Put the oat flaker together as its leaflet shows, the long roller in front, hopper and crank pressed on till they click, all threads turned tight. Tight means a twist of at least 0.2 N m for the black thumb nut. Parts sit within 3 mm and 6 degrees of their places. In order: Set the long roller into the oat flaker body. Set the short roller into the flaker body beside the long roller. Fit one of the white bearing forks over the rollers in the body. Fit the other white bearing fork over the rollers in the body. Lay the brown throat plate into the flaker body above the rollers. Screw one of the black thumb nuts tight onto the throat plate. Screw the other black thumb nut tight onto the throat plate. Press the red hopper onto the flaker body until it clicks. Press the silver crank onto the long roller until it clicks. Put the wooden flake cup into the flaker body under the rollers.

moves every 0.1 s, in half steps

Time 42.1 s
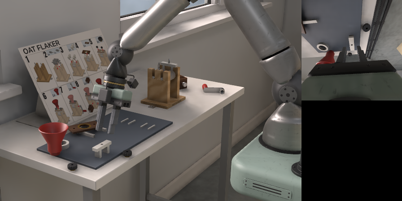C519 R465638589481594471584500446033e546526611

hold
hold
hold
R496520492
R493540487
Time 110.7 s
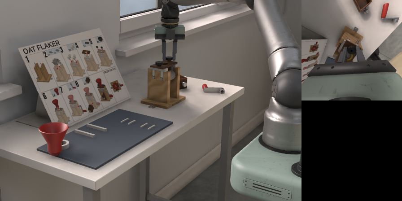C519 R516617719500600499600500495027e586548664

R502500501500612500500
R503500499500618500492
R503500499501618498500e486482485
R503500499501620498500
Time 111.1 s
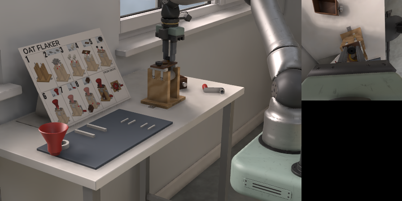C519 R516617719500600500559500419026e583544660

R503500499500618500500
R503500499500618500500
R503500499500620500500
R503500499500618500500
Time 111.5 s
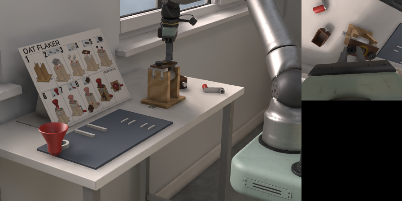C519 R516617719499600500474500404026e579540656

R503500499499618497500e479492485
R503500499499618497500
R501500498500618500500
R501500498500618500500
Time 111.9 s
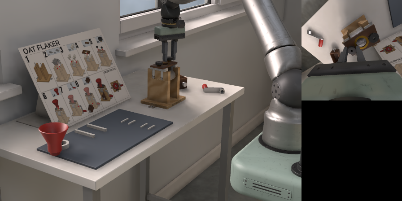C519 R516617719500600501408500460026e574538652

R501500498500618500500
R501500498500618500500e481494486
R501500498500618500500
R501500498500618500500
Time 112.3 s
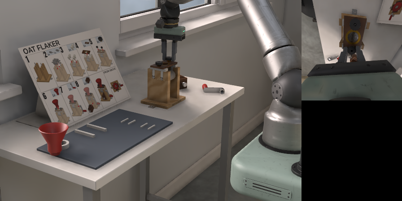C519 R516617719500600501412500547026e569537649

R501500498500618500500
R501500498500618500500
R501500498500618500500
R500500500500618500500e482500490
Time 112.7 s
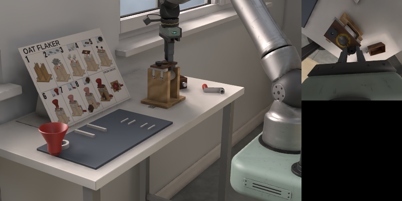C519 R516617719501600500481500598026e563536645

R500500500500618500500
R500500500500610500500
R500500500500568500500
hold
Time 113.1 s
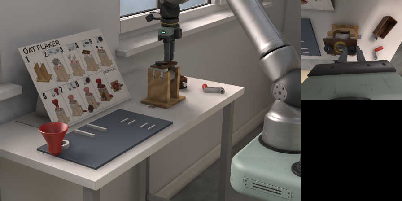C519 R516617719500600499543500590026e560537643

hold
R500500500500500500500
hold
R500500500500492500510
R501500498500450500509
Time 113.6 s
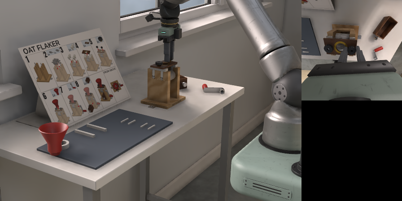C519 R516617719501600499537500593036e560537643

R501500498500406500500
R500498500500386500500
R500500500500382500500e527500515
R500500500500382500500
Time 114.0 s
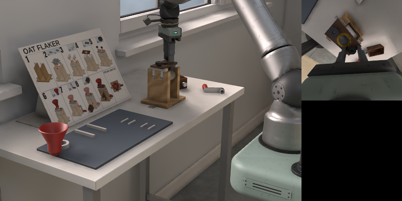C519 R516617719501600500454500589035e564536646

R502500501500382500500
R501500498500382500500
R501500498500382500500
R500500500498384499500
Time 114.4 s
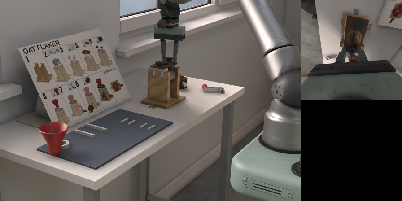C519 R516617718500600501402500520035e569536648

R500502500498384499500e527508521
R502502501500382500500
R502498501500382500500
R498498499500384500500
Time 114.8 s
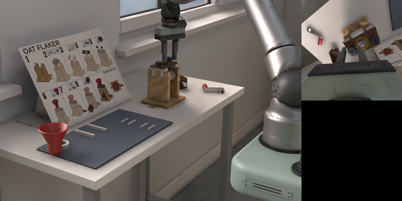C519 R516617718500600501417500445035e574538652

R499500502500384500500
R502502501498382499500e524516522
R500500500498382499500
R501500503500382500500
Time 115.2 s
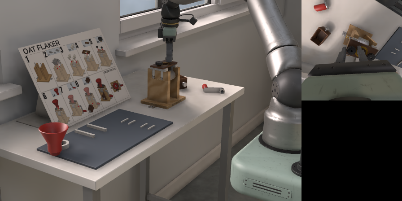C519 R516617719500600500502500400035e579541656

R500500500500382500500
R500502500500382500500
R499502502500382500500e521522519
R500500500500382500500
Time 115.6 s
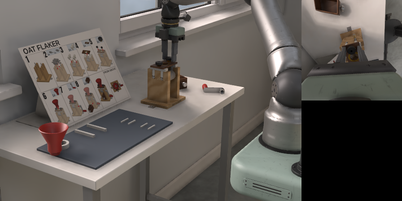C519 R516617719500600500572500431035e583544660

R498500499500384500500
R498498499500384500500
R500500500498398499485
R502502501500480500500e506506506
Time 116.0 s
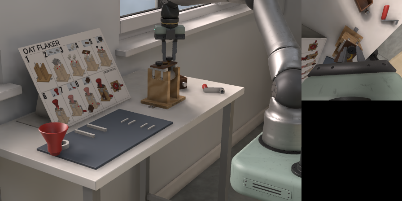C519 R516617719500600499600500509026e586548663

R502502501500570500500
R502502501500612500500
R502502501500620500493
R502502501500620500500
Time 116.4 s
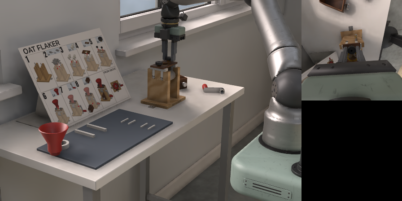C519 R516617719500600499576500435026e584545661

R503502499500620500504e486484483
R503502499500620500500
R503502499500620500500
R503502499501618498500
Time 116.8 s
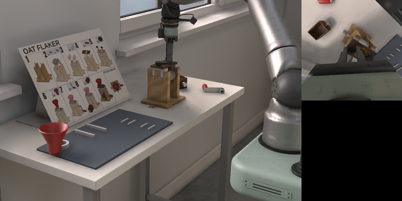C519 R516617719499600500496500400026e580541657

R503502499501618498500
R503502499501618498500e481488486
R503502499500618500500
R503502499500618500500
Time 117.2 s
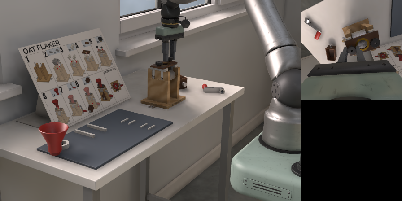C519 R516617719499600501427500432026e576539653

R501502498498620499500
R501502498498620499500
R501502498500620500500
R501502498500618500500e481496486
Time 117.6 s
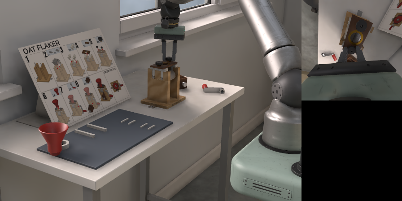C519 R516617719500600501401500515026e570537649

R501502498500618500500
R501502498500618500500
R501502498500618500500
R501502498500618500500
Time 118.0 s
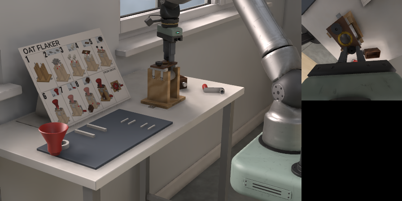C519 R516617719500600500460500592026e565536646

R501502498500618500500
R500502500500618500500e482500490
R500500500500610500500
R500500500500568500500
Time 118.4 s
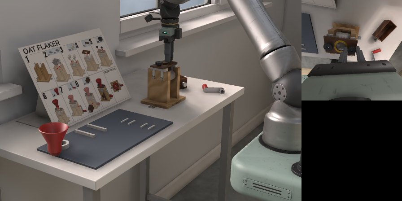C519 R516617719501600500540500592026e561536644

R500500500500524500500
hold
hold
R500500500500450500510
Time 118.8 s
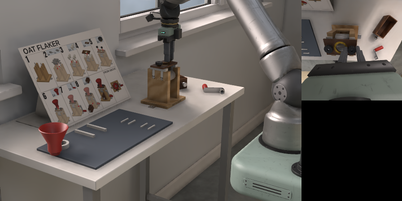C519 R516617719501600500544500590026e560536643

R501500498500400500509
R501500498500384500500
R500500500500382500500
R500500500500382500500e526502517
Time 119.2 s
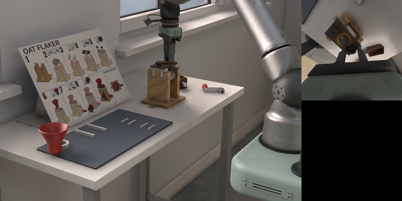C519 R516617719500600500465500594035e564536645

R500500500500382500500
R500500500498382499500
R501500498498382499500
R501502498500382500500
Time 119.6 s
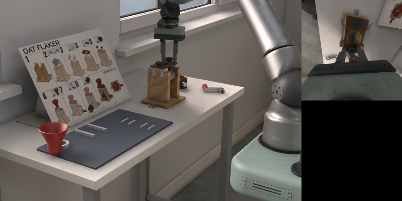C519 R516617718500600500402500520035e569537649

R500500500500382500500e526506517
R499500502500382500500
R501500503500384500500
R503500499500384500500
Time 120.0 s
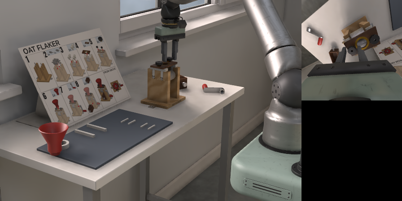C519 R516617719500600501416500445035e574538652

R500502500500382500500
R499500502500382500500e524514522
R499500502500382500500
R502500501500382500500
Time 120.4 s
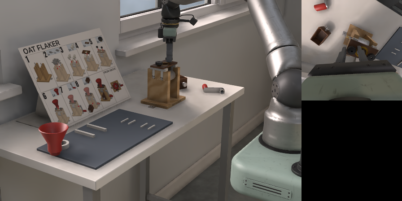C519 R516618719499600500502500400035e579541656

R500500500500382500500
R500500500500382500500
R500502500500384500500e519520521
R498500499500384500500
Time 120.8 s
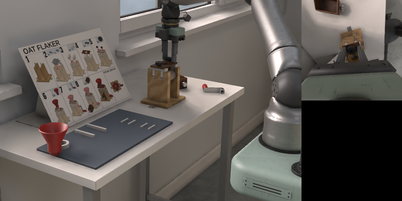C519 R516618719500600500579500439035e583544660

R498500499500382500500
R500500500500382500500
R500502500500398500485e514520517
R499500502500482500500
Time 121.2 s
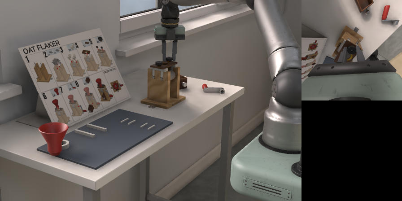C519 R516617719500600499600500510026e587548664

R502500501500572500500
R502500501500612500500
R502500501500618500493e486484485
R503500499501618498500
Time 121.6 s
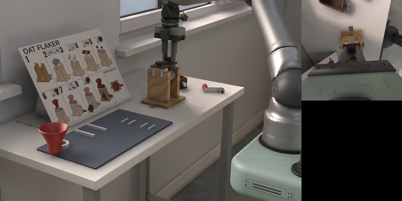C519 R516617719499600500582500443026e584545661

R503500499501618498504
R503500499501618498500
R503500499500618500500
R503500499500618500500e482486484
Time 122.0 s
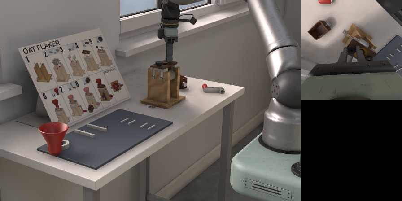C519 R516618719499600500508500400026e580541657

R503500499498620499500
R503500499498618499500
R503500499498618499500
R503500499498618499500
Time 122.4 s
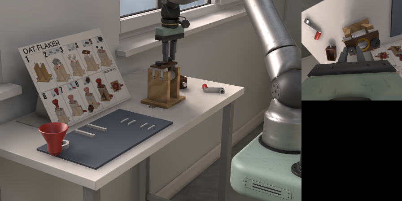C519 R516618719499600500420500441026e575539653

R501500498500618500500e481492486
R501500498500618500500
R501500498500618500500
R501500498500618500500
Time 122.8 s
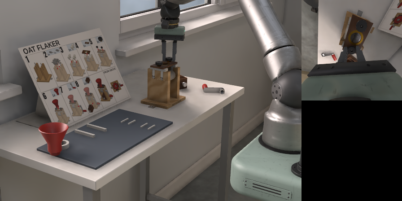C519 R516618719500600501403500526026e570537649

R501500498500618500500
R501500498500618500500
R501500498500618500500e480498490
R501500498500618500500
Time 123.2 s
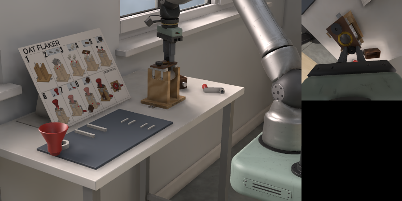C519 R516618719501600500450500587026e565536646

R501500498500618500500
R500500500500618500500
R500500500500610500500
R500500500500570500500
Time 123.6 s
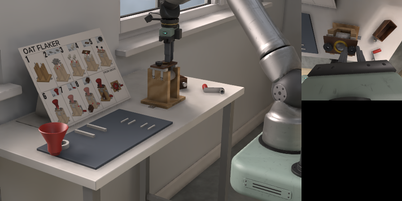C519 R516618719501600500534500594026e560537643

hold
hold
R500500500500500500500
R500500500500492500510
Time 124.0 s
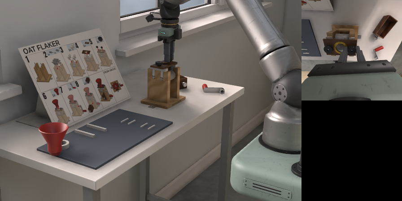C519 R516618719501600500543500590026e559537643

R500500500500450500509
R501500498500406500500e523498513
R501500498500386500500
R500500500500382500500
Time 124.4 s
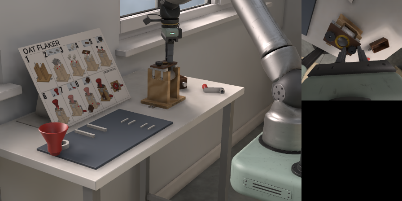C519 R516618719500600500475500597035e563536645

R500500500500382500500
R502500501498382499500
R500500500498382499500
R500500500500384500500e528502517
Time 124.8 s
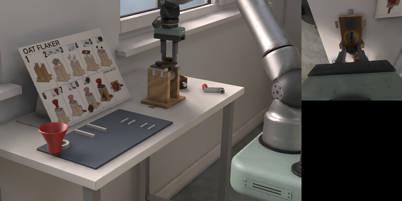C519 R516618719501600500414500551035e567537648

R501500498500384500500
R503500499500382500500
R500502500500382500500
R501500503500382500500
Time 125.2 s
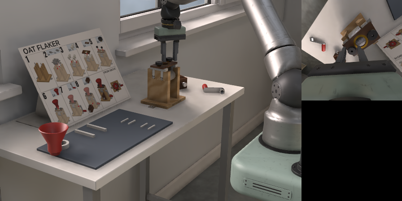C519 R516618718500600501406500465035e573537651

R499500502498382499500
R500500500498382499500e525514520
R500500500500382500500
R502500501500382500500
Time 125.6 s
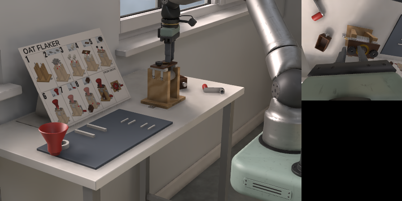C519 R516618719500600500480500402035e578540655

R498500499500382500500
R499500502500384500500e523518520
R500500500500384500500
R500502500500382500500
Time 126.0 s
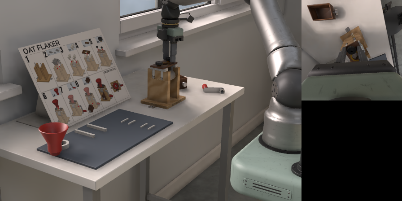C519 R516618719500600500554500416035e582544659

R500500500500382500500
R500500500500382500500
R499500502500382500500e517524520
R498500499498398499485
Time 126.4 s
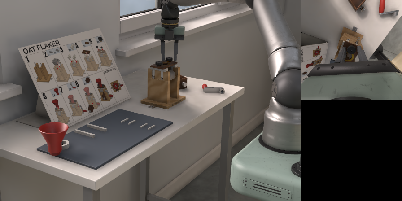C519 R516618719500600500600500500035e586548663

R500500500500482500500
R502500501500572500500
R503500499500612500500
R503500499500618500493e486480483
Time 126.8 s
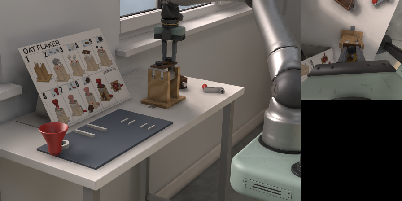C519 R516618719500600499593500463026e585546662

R503500499500620500500
R503500499500620500500
R503500499501620498504
R503500499501618498500e482484484
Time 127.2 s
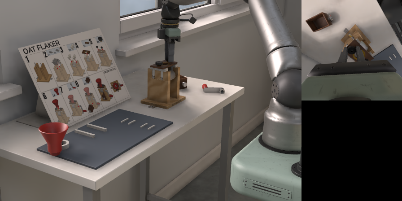C519 R516618719500600500519500402026e581542658

R503500499500618500500
R503500499500620500500
R503500499500620500500
R503500499500620500500
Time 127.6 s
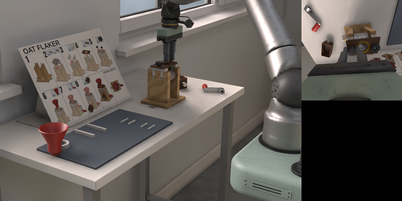C519 R516618719499600501435500424026e576539654

R501500498498620499500e479492485
R501500498498620499500
R501500498500618500500
R501500498500618500500
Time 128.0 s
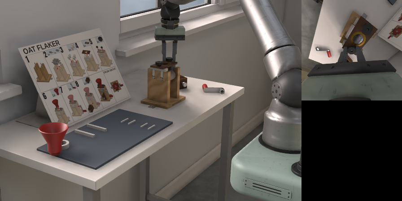C519 R516618719500600501400500503026e571537650

R501500498500618500500
R501500498500620500500e481498488
R501500498500620500500
R501500498500620500500
